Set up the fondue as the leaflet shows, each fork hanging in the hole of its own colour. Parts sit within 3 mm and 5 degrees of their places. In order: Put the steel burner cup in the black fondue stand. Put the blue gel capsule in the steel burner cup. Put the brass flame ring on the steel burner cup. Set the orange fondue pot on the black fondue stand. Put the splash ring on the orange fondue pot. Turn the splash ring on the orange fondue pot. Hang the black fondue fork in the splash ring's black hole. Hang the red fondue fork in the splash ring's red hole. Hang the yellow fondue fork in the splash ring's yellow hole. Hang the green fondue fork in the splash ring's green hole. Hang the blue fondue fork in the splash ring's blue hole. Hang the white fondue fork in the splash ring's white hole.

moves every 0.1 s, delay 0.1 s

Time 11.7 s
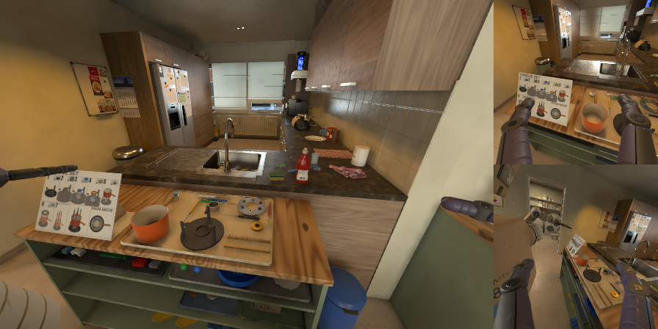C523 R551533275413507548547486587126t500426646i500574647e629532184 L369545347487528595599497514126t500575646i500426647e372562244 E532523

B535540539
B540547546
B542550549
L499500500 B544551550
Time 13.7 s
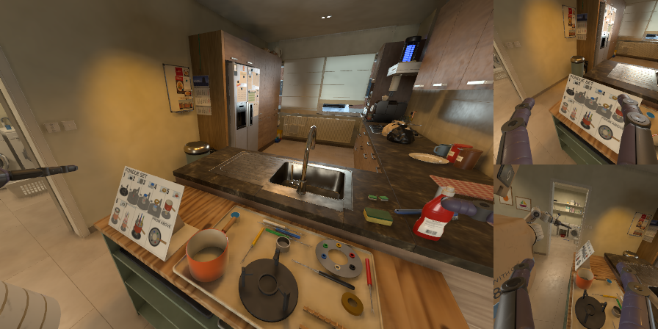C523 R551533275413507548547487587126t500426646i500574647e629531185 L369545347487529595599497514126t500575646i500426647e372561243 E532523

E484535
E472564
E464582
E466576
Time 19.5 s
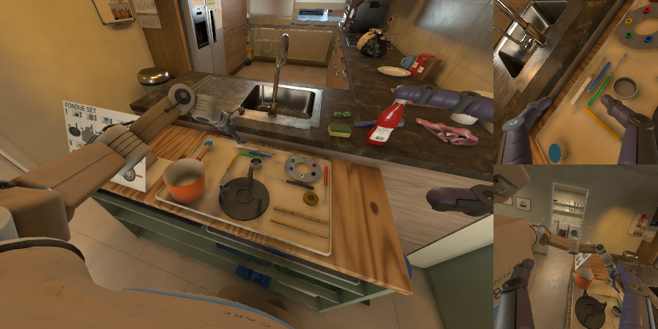C545 R541525285406507532531487594126t500426646i500574647e634523209 L493609403542574553540537416078t500548647i500454647e425565326 E522545

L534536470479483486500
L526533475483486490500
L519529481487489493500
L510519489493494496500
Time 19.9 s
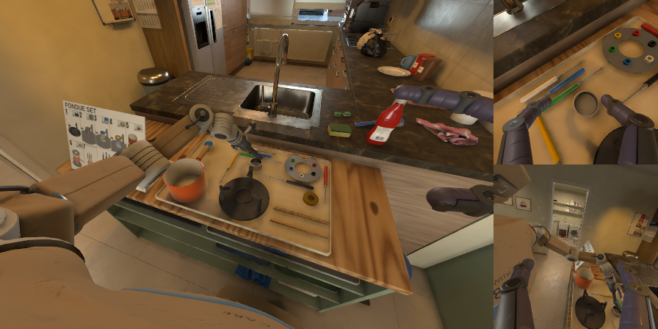C545 R541525285406507532531487594126t500426646i500574647e634523209 L506624392545579541563505423078t500548647i500454647e436574323 E522545

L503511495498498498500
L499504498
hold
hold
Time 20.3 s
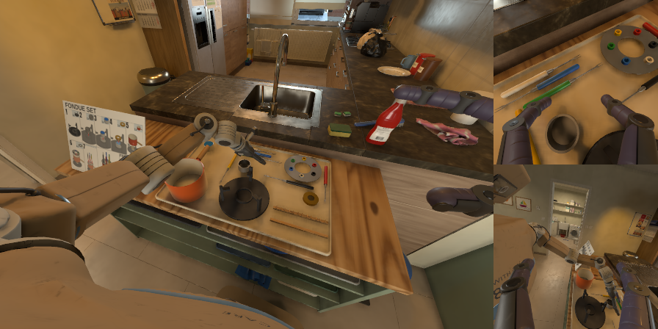C545 R541525285406507532531487594126t500426646i500574647e634523210 L508629390545580540566500425078t500548647i500454647e438576321 E522545

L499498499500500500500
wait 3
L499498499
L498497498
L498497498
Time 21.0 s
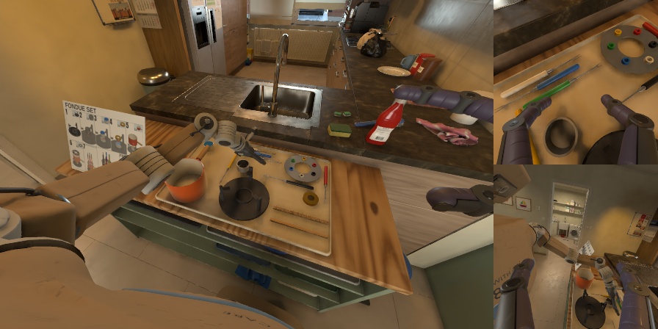C545 R541525285406507532531487594126t500426646i500574647e634523210 L508629390545580540566500425078t500548647i500454647e438576321 E522545

hold
hold
L497493498500501500500
L493487498500503500500
L486481496500507500500
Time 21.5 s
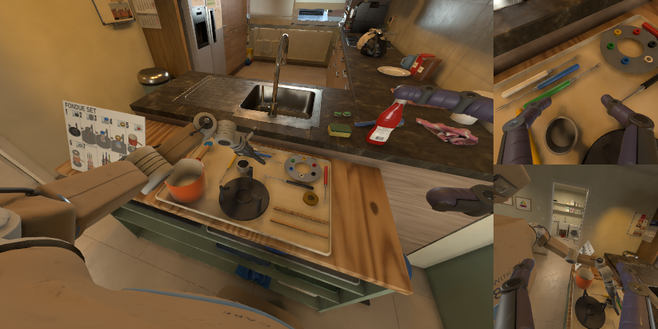C545 R541525285406507532531487594126t500426646i500574647e634523210 L507628390545580539565500424078t500548647i500454647e437576321 E522545

L480481494500510500500
L474487494500513499500
L473498494499514499500
L477510495499511500500
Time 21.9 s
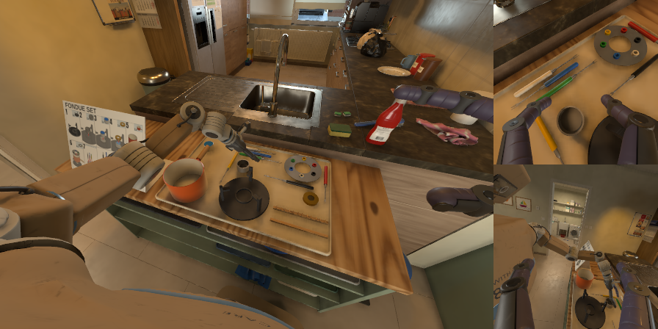C545 R541525285406507532531487594126t500426646i500574647e634523210 L500622388550580534555500417078t500548647i500454647e431574323 E522545

L484517496500508500500
L491516497
L496510497500502500500
L499504498
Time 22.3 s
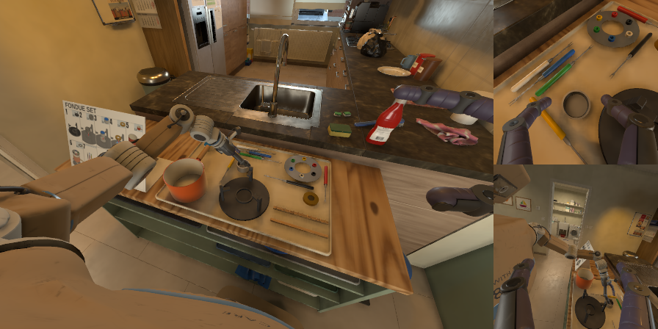C545 R541525286406507532531487594126t500426646i500574647e634523209 L493628387554580527544500410078t500548647i500454647e427574322 E522545

hold
hold
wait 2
L500503499
L500508499
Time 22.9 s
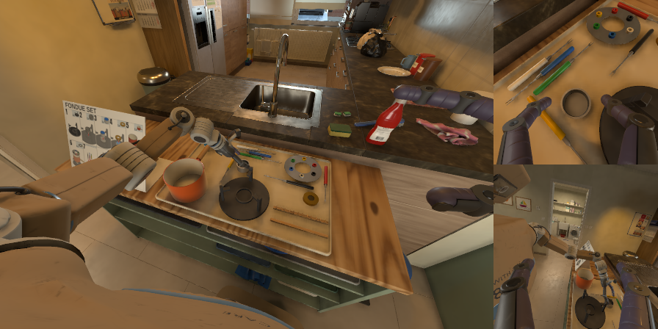C545 R541525286406507532531487594126t500426646i500574647e634523210 L493629387554580526544500410078t500548647i500454647e427574322 E522545

R499499499 L500515498
L499518498
L499515498
L499509499
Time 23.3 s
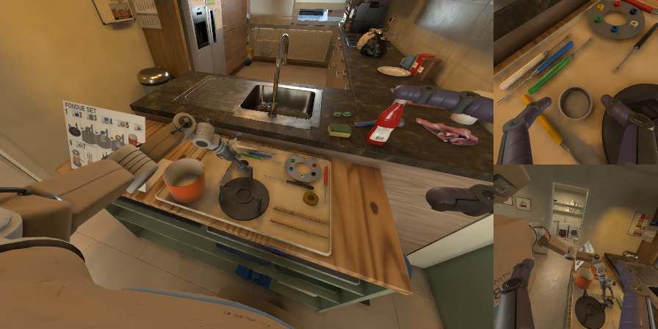C545 R541525286406507532531487594126t500426646i500574647e634523210 L493635387554580526544500410078t500548647i500454647e428576321 E522545

L499504499
hold
hold
Lt500496500i500505500
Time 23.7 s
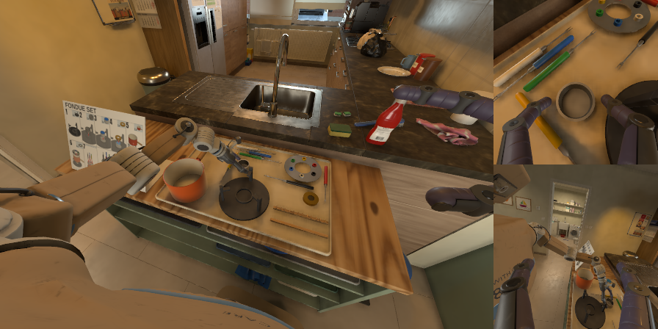C545 R541525286406507532531487594126t500426646i500574647e634523210 L493638387554580526544500410078t500548647i500454647e429577321 E522545

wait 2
Lt500497500i500505500
Li500505500
Lt500497500i500505500
Lt500496500i500505500
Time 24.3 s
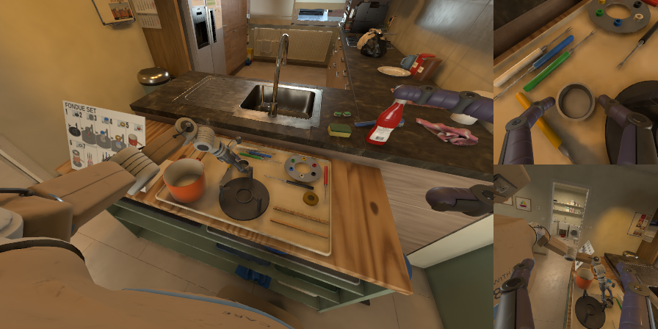C545 R541525286406507532531487594126t500426646i500574647e634523210 L493638387554580526544500410066t500543647i500460647e429577321 E522545

Lt500496500i500505500
Lt500495500i500505500
Lt500495500i500505500
Lt500495500i500505500
Lt500498499i500504499
Lt500493498i500511497
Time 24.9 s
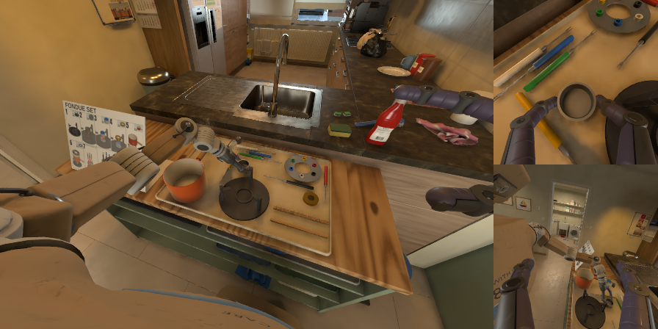C545 R541525286406507532531487594126t500426646i500574647e634523210 L493638387554580526544500410054t500537646i500467647e429577321 E522545

Lt500488497i500519495
Lt500485497i500520495
Lt500485497i500521495
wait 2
L500496498
L500494498
L499491499
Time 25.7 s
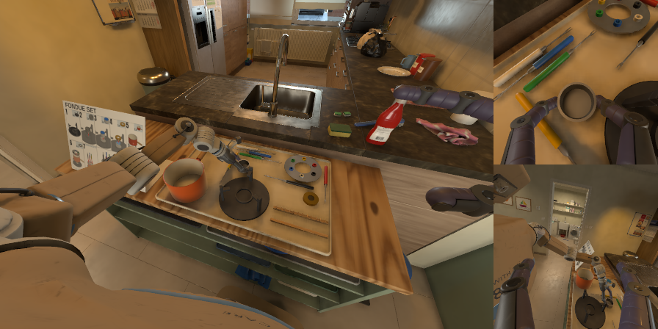C545 R541525286406507532531487594126t500426646i500574647e634523210 L494638387554580526544500410051t500536646i500468646e429577321 E522545

L498487499
L494482497500501500500
L489478493500502501500
L482475487500504500500
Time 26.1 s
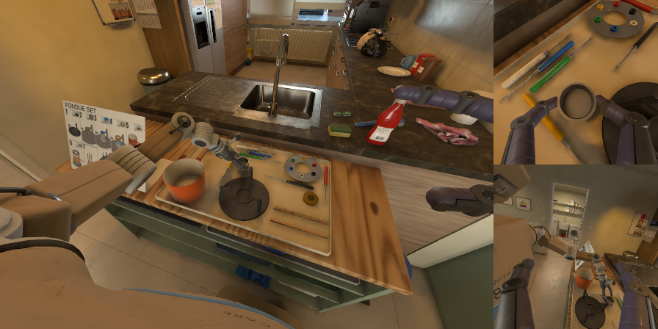C545 R541525286406507532531487594126t500426646i500574647e634523210 L492632386554580526543500410051t500536646i500468646e427576321 E522545

L477474480500507500500e473493499
L478474472500509500500e467490498
L483477464499510500500e465488496
L493479457499510500500e468487495
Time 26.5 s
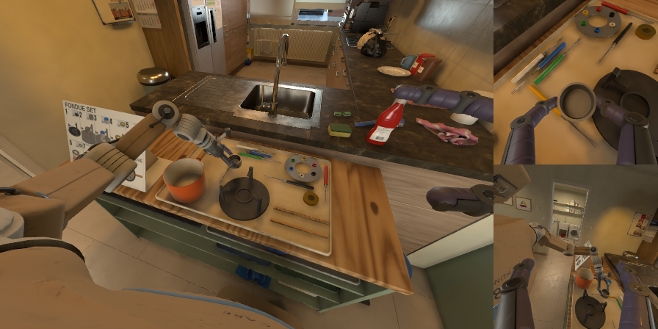C545 R541524285406507532531487594126t500426646i500574647e634523210 L484622377556580522534501406051t500536646i500468646e416574320 E522545

L502482454499511500500e474485496
L511488453499512500500e482486498
L517498455499512499500e494495500
L521511463499511499500
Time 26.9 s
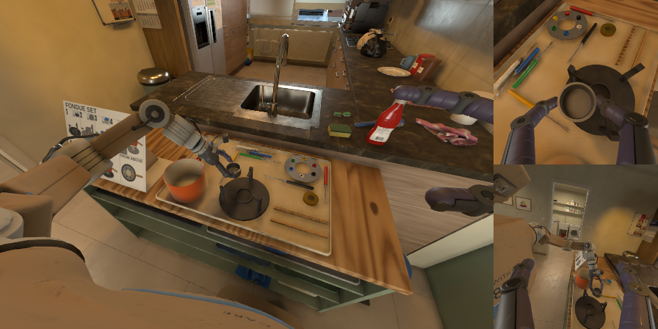C545 R541525286406507532531487594126t500426646i500574647e634523210 L486617359558580513520501402051t500536646i500468646e404569319 E522545

L521522471499510500500
L517528481499508500500
L511528489500505499500
L506523494
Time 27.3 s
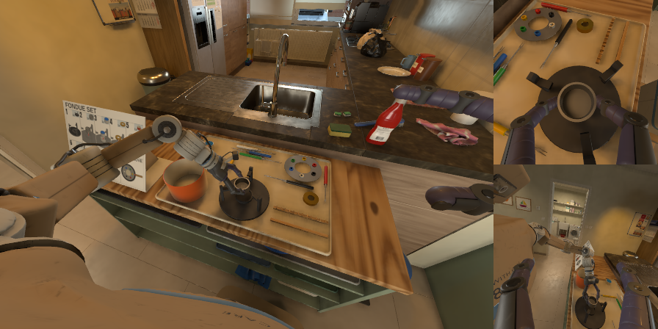C545 R541525286406507532531487594126t500426646i500574647e634523210 L494626348559580504507500400051t500536646i500468646e407573318 E522545

L501512498
L500505499500500500500
hold
hold
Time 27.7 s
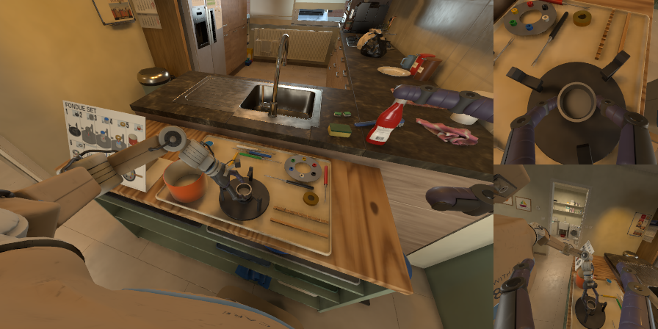C545 R541525286406507532531487594126t500426646i500574647e634523210 L495632348560580504506500400051t500536646i500468646e408576316 E522545

hold
L499498499
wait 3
L499499500
L499501500
L500502500
L500503500
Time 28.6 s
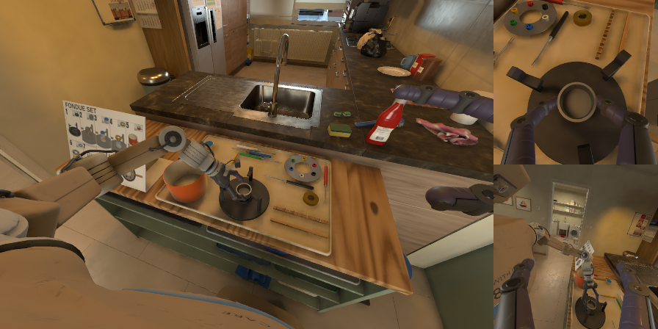C545 R541525286406507532531487594126t500426646i500574647e634523210 L495632348560580504506500400051t500536646i500468646e408576316 E522545

L499504500
L499504499
L499503499
L500503499
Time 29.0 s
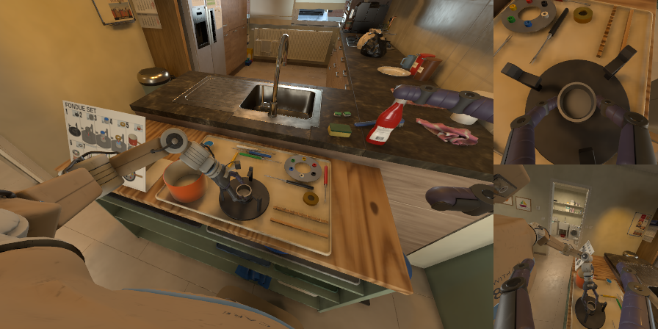C545 R541525286406507532531487594126t500426646i500574647e634523210 L495634348560580504506500400051t500536646i500468646e408577316 E522545

L499503499
L498497499
L498495499
hold
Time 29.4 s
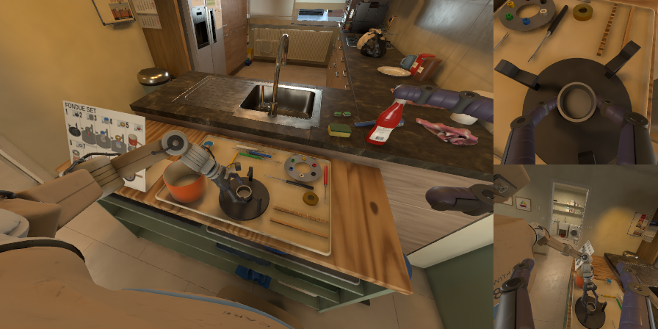C545 R541525286406507532531487594126t500426646i500574647e634523210 L495635348560580504506500400051t500536646i500468646e408578315 E522545

hold
hold
hold
hold
L500496500500501500500
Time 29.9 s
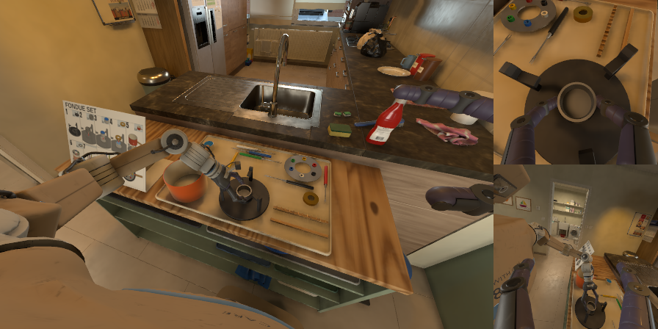C545 R541525286406507532531487594126t500426646i500574647e634523210 L495635348560580504506500400051t500536646i500468646e408577316 E522545

L500495500
hold
hold
L500500499
L500503499
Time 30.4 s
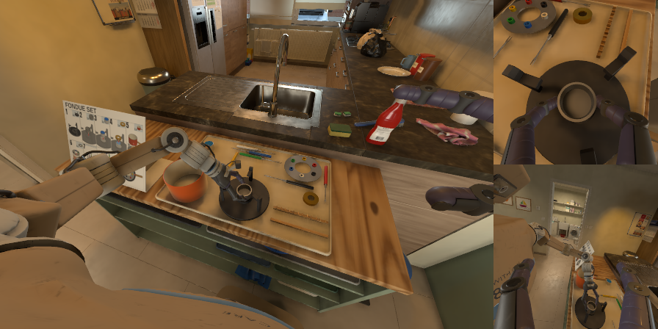C545 R541525286406507532531487594126t500426646i500574647e634523210 L495634349560580503505500400051t500536646i500468646e409577316 E522545

L499504499
L499498499
hold
hold
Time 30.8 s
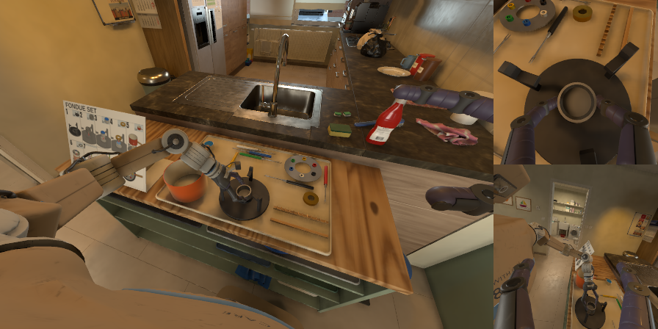C545 R541525286406507532531487594126t500426646i500574647e634523210 L495635349560580503505500400051t500536646i500468646e409577316 E522545

hold
hold
hold
hold
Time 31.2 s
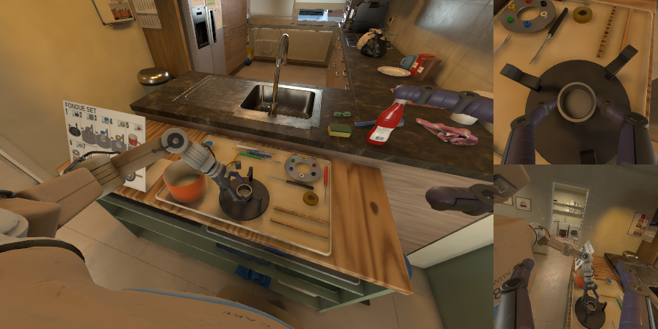C545 R541525286406507532531487594126t500426646i500574647e634523210 L495634349560580503505500400051t500536646i500468646e409577316 E522545

L500497499
L500495499
L499496499
L499500498
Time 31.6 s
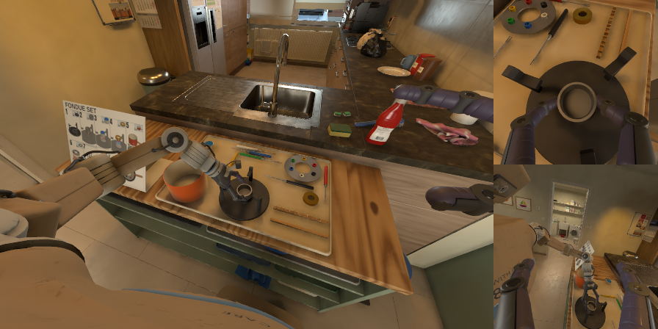C545 R541525286406507532531487594126t500426646i500574647e634523210 L495633349560580503505500400051t500536646i500468646e409577316 E522545

L499503498
L499504499
L500504499
L500503499
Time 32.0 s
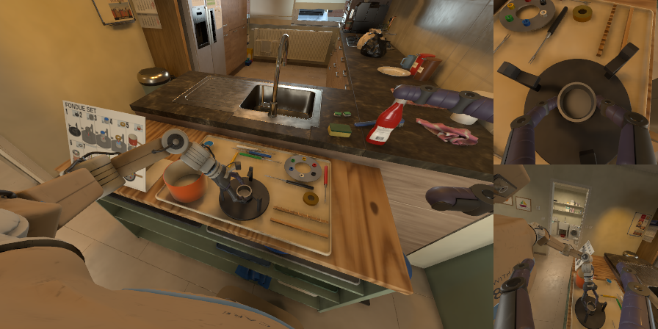C545 R541525286406507532531487594126t500426646i500574647e634523210 L495635348560580503505500400051t500536646i500468646e409577316 E522545

L500501499
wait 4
Lt500492499i500512498
Lt500499500i500501500
Lt500502500i500498500
Lt500504500i500496500
Lt500508500i500490500
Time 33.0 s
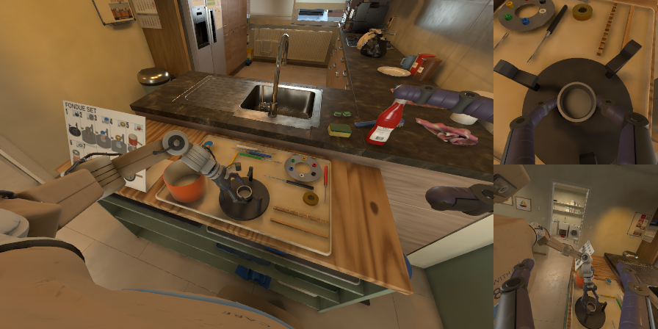C545 R541525286406507532531487594126t500426646i500574647e634523210 L495636348560580503505500400055t500538646i500466647e409578316 E522545

Lt500508500i500490500
Lt500503500i500493500
L499499499
hold
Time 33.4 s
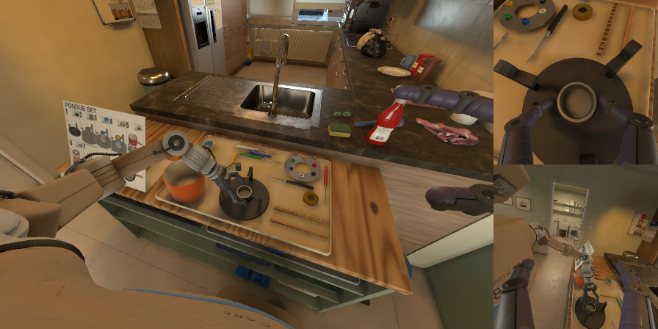C545 R541525286406507532531487594126t500426646i500574647e634523210 L495636348560580503505500400070t500544646i500457647e409578316 E522545

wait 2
L500496499
L500493499
L499488499
L499482499
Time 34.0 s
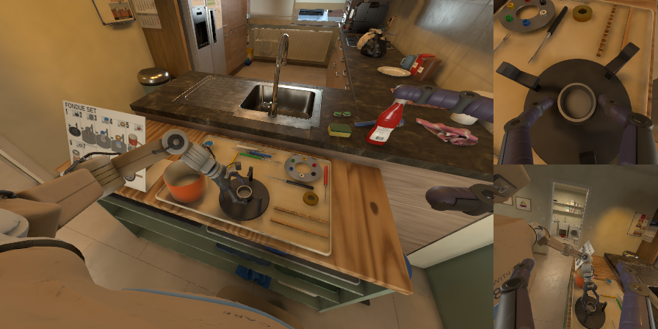C545 R541525286406507532531487594126t500426646i500574647e634523210 L495635348560580503505500400070t500544646i500457647e409578316 E522545

L499476500500499500500
L498471502500498500500t500499500i500502500
L493470509500494499500t500495500i500507500
L487472518500489499500t500499500i500501500
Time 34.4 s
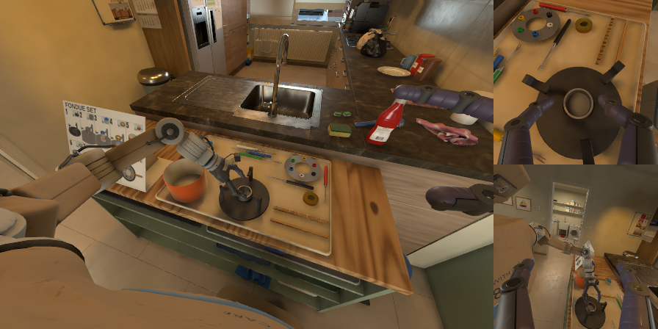C545 R541525286406507532531487594126t500426646i500574647e634523210 L494625349560580505508501400069t500543646i500458647e408574317 E522545

L479476531500482499500
L473479541500475499500
L469483548501471498500
L467487551501469498500
